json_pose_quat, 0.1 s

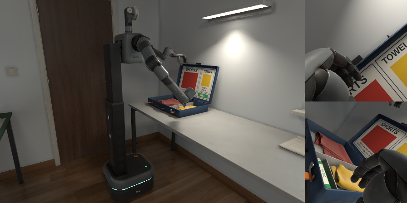R 361 -404 160, 25 36 -90, 53 73 43, 39, tips 17 19 123, 26 75 125, 6 75 124, -15 75 121. L 649 -34 474, 47 -8 -88, -87 13 -48, 40, tips 17 -19 123, 26 -75 125, 6 -75 125, -15 -76 121. Base. Camera -612 -1503 561, 50 83 -26, 86 -52 0
{"right": {"position": [0.361, -0.404, 0.160], "rotation": [0.065, 0.300, 0.928, 0.213], "gripper": 0.039, "thumb": [0.017, 0.019, 0.123], "index": [0.026, 0.075, 0.125], "middle": [0.006, 0.075, 0.124], "ring": [-0.015, 0.075, 0.121]}, "left": {"position": [0.649, -0.034, 0.474], "rotation": [0.157, -0.630, 0.736, -0.189], "gripper": 0.040, "thumb": [0.017, -0.019, 0.123], "index": [0.026, -0.075, 0.125], "middle": [0.006, -0.075, 0.125], "ring": [-0.015, -0.076, 0.121]}, "base": [0.000, 0.000, 0.000]}

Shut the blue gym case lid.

{"right": {"position": [0.361, -0.405, 0.159], "gripper": 0.040, "middle": [0.006, 0.074, 0.125], "ring": [-0.016, 0.076, 0.121]}, "left": {"position": [0.649, -0.035, 0.474], "rotation": [0.159, -0.630, 0.735, -0.191], "thumb": [0.017, -0.018, 0.123], "index": [0.026, -0.076, 0.124]}}
